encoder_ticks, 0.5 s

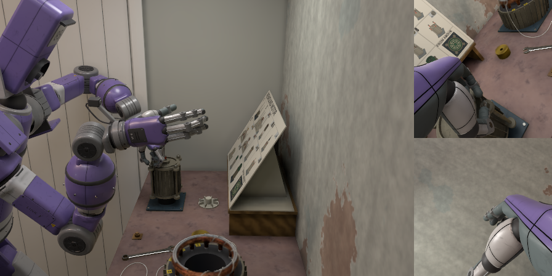R joints 60 -3 15 136 8 -70 79, 545 -237 490, 83 53 18, 52 -85 10, 96, tips 15 -12 123, 21 106 124, 4 106 125, -13 107 122. L joints 132 73 -117 130 71 -44 28, 433 190 165, 0 0 -100, -80 60 -1, 10, tips 17 -30 107, 17 -65 108, 6 -44 74, -10 -41 66. Torso joints 447. Base. Camera 525 -1099 747, 7 93 -35, 100 -8 0
2735,2015,2218,3593,2134,1247,2949,96,15,-12,123,21,106,124,4,106,125,-13,107,122,3553,2876,713,3525,2857,1543,2362,10,17,-30,107,17,-65,108,6,-44,74,-10,-41,66,447,0,0,2048

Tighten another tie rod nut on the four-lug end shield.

2735,2015,2218,3593,2135,1247,2949,96,15,-12,123,21,106,124,4,106,125,-13,107,122,3541,2875,709,3518,2857,1558,2341,9,17,-29,107,18,-65,108,6,-44,74,-10,-41,66,447,0,0,2048
